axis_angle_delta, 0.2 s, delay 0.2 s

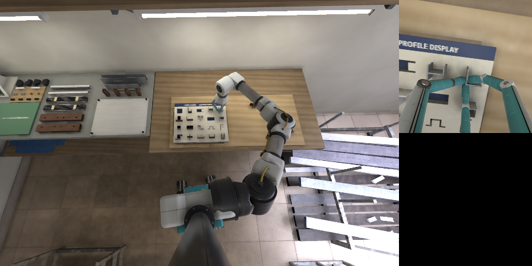R 596 -231 893, 2 -1 -100, -49 -87 0, 3, tips 0 -6 200, 8 5 199, -7 4 199. Base. Camera 33 -17 1975, 36 -5 -93, -14 -99 0

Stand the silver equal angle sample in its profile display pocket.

position: 0.0 0.0 -0.2; gripper: 1.1; thumb: 0.0 -0.6 0.0; index: 0.4 0.2 0.0; middle: -0.4 0.3 0.0
base: 0.0 0.0 0.0
